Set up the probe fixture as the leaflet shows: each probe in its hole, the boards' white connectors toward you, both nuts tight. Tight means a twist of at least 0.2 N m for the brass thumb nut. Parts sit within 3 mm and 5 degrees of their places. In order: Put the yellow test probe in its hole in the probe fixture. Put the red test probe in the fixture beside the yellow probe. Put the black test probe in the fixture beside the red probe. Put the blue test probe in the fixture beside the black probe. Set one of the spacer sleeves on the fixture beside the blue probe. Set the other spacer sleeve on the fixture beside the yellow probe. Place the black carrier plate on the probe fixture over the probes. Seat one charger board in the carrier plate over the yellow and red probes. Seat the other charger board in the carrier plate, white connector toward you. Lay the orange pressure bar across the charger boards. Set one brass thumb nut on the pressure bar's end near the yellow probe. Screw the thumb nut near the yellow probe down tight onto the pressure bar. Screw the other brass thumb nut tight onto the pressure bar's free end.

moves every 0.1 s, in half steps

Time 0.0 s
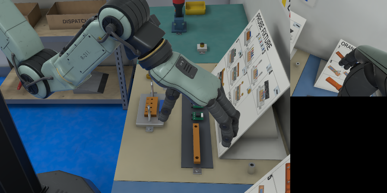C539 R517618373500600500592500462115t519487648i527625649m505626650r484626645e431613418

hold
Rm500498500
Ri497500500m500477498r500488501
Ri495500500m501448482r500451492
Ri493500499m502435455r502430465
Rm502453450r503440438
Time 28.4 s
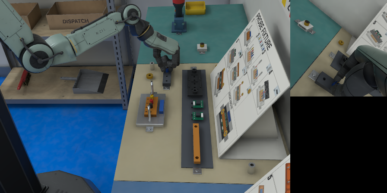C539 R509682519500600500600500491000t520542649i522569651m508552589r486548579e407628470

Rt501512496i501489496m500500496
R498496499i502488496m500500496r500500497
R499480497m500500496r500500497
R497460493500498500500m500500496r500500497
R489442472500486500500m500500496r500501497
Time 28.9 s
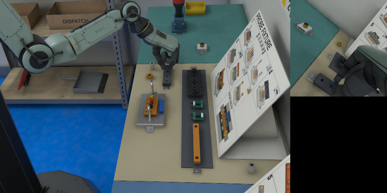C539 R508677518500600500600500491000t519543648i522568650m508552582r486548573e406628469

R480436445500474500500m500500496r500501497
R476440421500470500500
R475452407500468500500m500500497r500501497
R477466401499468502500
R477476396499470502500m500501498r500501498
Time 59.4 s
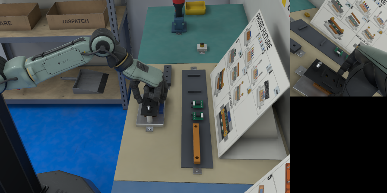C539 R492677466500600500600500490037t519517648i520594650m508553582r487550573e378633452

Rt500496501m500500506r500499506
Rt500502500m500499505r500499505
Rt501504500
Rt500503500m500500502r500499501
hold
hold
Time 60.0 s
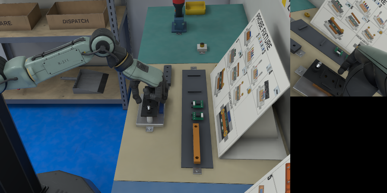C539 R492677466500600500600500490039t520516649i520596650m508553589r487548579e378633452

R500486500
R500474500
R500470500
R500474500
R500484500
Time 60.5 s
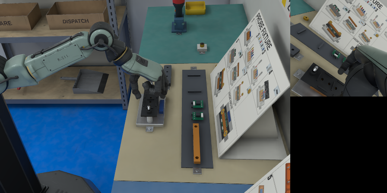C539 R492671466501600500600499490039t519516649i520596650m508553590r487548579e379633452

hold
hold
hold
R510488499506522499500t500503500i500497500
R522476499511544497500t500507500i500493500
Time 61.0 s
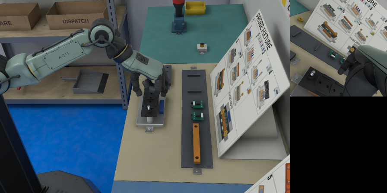C539 R494669466501600503598499479037t519517649i520595650m508553590r487548579e380633452

R531474500511554497500t500510500i500490500
R538480503509556496500t500511500i500489500
R545486504510556495500t500510500i500489500
R548492506511558493500t500510500i501490500
R551496506510558492500t500503500i500496500
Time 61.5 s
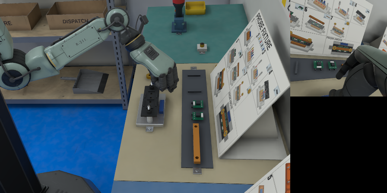C539 R506665467511599511573500431014t519533649i520578650m508553590r487548579e393632456

R551498506508558491500t500503500i500497500
R551502506506560490500t500502499i500497499
R550508507505558489500t501510497i502489497m500500497r500500498
R548514506505558489500t500502500i500499500m499500500r500500501
R545518504505556489500t500505499i500496499m500500499r500500499
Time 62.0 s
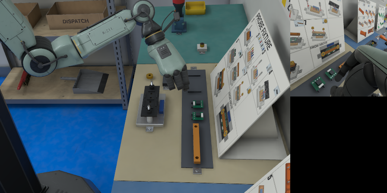C539 R520667469526596507525500403005t520538648i521573649m508553588r487548579e412627464

R541524502502554489500t501512497i502490497m500500497r500501497
R535528500500552488500t500497501i500503501m500500501r500500501
R528534501501538491500t500502500i500499500m500499500r500500501
R519534500500520496500t499491503i498510503m500500502r500500503
R510520499m500500501r500500501
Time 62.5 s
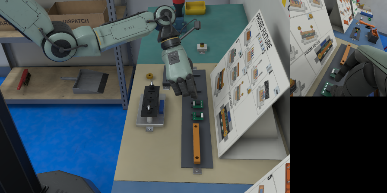C539 R528675469534594497491500400004t520539648i521573649m508552588r487549579e427619470

R503506499500502500500
Rt500498500
hold
R500502500
R506518499
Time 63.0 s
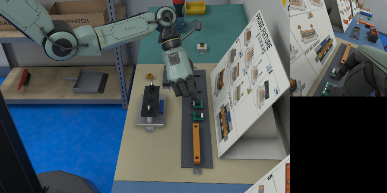C539 R529676469534594497490500400009t519536649i521576650m508553589r487548580e428619471

R511532497
R513536498
R512528500
R504516500
hold
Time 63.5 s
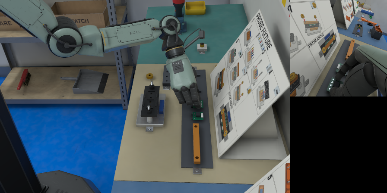C539 R531683468534594496490500400009t520536649i521576650m508553589r487548580e431617471

hold
hold
Rt500502500i500498500
Rt500505500i501495500
Rt500505500
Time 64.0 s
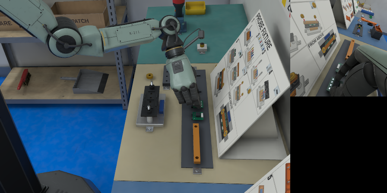C539 R531683468534594497490500400006t520538649i521574650m508552589r487548580e431617471

Rt500505500i501495500
Rt500502499i500497499
Rt500504498i500495498m500500497r500500497
R500496500m500500496r500500496
R493480500t500504499
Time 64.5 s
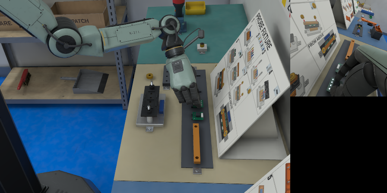C539 R531682468534594497490500400005t520539648i521573650m508553586r487548577e431617471

R482464503m500500496r500500496
R463454507499500497500
R444450510499500494500m500500496r500501497
R428454510498500492500
R418460508499500490500
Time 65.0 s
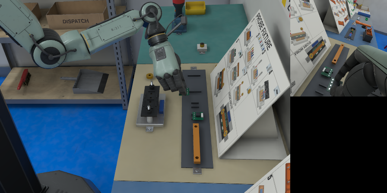C539 R517670471538592496491500400005t520539649i521573650m508553581r487549573e418624469

R407470506500502486500
R403478506497502482500
R405492505497500479500
R412508505498500477500
R440524503497500482500
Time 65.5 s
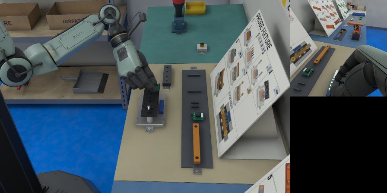C539 R493667472555583495490500400005t520539649i521573650m508553581r487549573e392632460

R474534500499500490500
R496530500
hold
hold
hold
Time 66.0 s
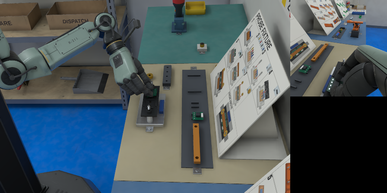C539 R491671472557582495491500400005t520539649i521573650m508553581r487549573e387633457

hold
hold
R502502501500502500500
R499504502498502499500
R494506501
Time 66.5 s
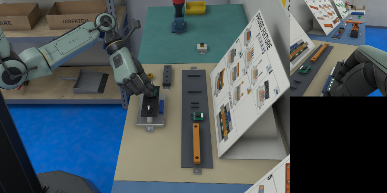C539 R491672472557582494490499401005t520539649i521573650m508553581r487549573e388633458

R493508500
R496506500
R497502501
hold
hold
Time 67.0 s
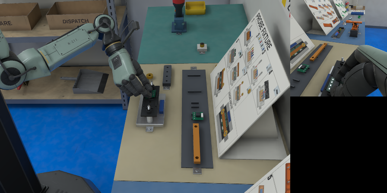C539 R490673472557582494490500401005t520539649i521573650m508553581r487549573e387633457

hold
Rt500502499i501497499m500500502r500500501
Rt500499500i500501500m500501504r500499505
Rt500497500i500503500m500501505r500499507
Rt499497500i499503500m500501504
Rt499496501i499503500
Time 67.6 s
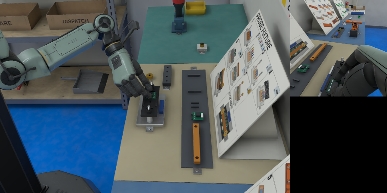C539 R490673472557582494490500401008t520538648i521576650m508554586r487548579e387633457

Rm500500502
hold
Rt499496501
Rt499496500m500499501
Ri500499500
Rt498496500m500499501
R500498500t498496501
R500482500
R504466500501500503500
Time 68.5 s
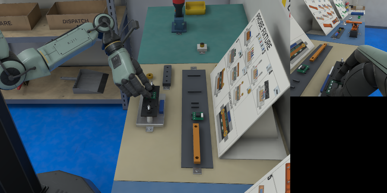C539 R490671472557582494490500401012t519534649i521576650m508552589r487548580e387633457

R520456494502500513500t500501500
R543456484502502523500t501502500
R571468473503502530500
R590486464504500535500
R597498461503498537500
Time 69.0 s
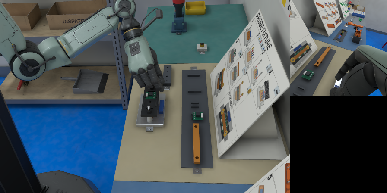C539 R503663467537593496489500401010t519535649i521576650m508552589r487548580e405629464

R594504462502498534500
R583510464503500530500
R572514467503500525500
R561520470502500523500
R551528471503500521500
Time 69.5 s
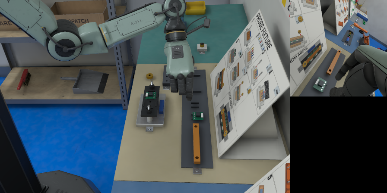C539 R524666457510600499490500401010t519535649i521576650m508552589r487548580e435616467

R540534473503500518500
R522536483501500510500
R509534494501498503500
R501520498500498500500
hold
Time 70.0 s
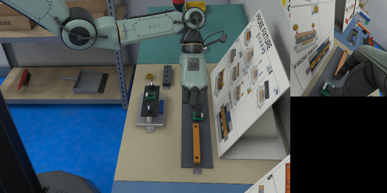C539 R530675453500600500490500400010t519535649i521576650m508552589r487548580e445608466

hold
hold
R500520500
R497538501
R497540501500502500500
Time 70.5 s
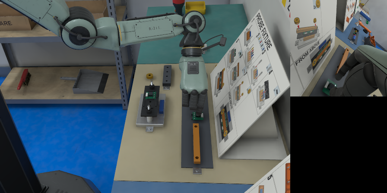C539 R530679453500600500491500400010t519535649i521576650m508552589r487548580e445608466

R500532500
R501518498
hold
R500500500t500501499
hold
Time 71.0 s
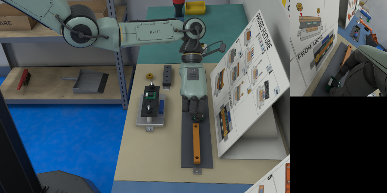C539 R530683453500600500490500401010t519535649i521576650m508552589r487548580e447607467

hold
Rt500502500i500498500
Rt500504500i500495500
hold
Rt500504500i501494500
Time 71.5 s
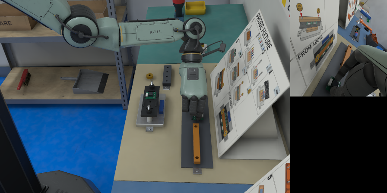C539 R530683453500600500490500401006t519538649i521573651m508552589r487548580e447607467

Rt501500500i500498500
Rt501504499i501494498m500500499r500500498
R500500500500498500500m500500496r500500496
R499482502500492500500
R497464501499482502500m500500496r500500496
